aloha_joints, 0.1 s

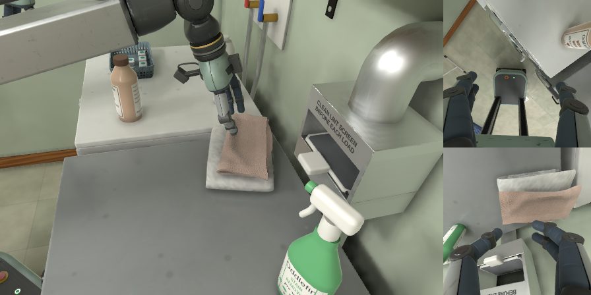R joints 42 102 234 -4 -83 -66, 584 -655 188, 20 -28 -94, 91 41 7, 49, tips 0 -34 145, 12 32 146, -12 33 147. L joints -27 109 166 0 -109 117, 554 -71 218, 0 0 -100, 0 -100 0, 126, tips 0 75 145, 12 -74 147, -12 -74 147. Torso joints 616. Camera 103 -891 563, 67 36 -65, 51 -86 5
[-0.464, 1.897, 0.166, -0.005, -1.895, 2.033, 1.00, 0.000, 0.075, 0.145, 0.012, -0.074, 0.147, -0.012, -0.074, 0.147, 0.725, 1.787, 0.234, -0.072, -1.445, -1.144, 0.39, 0.000, -0.034, 0.145, 0.012, 0.032, 0.146, -0.012, 0.033, 0.147, 0.616]

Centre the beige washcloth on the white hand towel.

done
